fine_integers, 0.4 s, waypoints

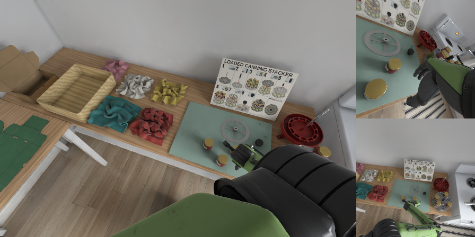R 196 -406 123, -12 10 -99, 5 -99 -11, 60, tips 15 9 124, 24 85 126, 6 85 126, -10 40 66. Base. Head -25 57. Camera 114 -30 883, 49 -23 -84, -42 -91 0
19650,-40578,12347,-30272,-875,1830,6019,1464,937,12439,2381,8458,12556,586,8453,12555,-999,3999,6566,0,0,0,-4366,9964

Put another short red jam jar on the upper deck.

19650,-40568,12350,-30290,-873,1829,6027,1478,932,12438,2379,8476,12556,580,8392,12561,-997,3998,6575,-3,-1,1772,-4361,9957
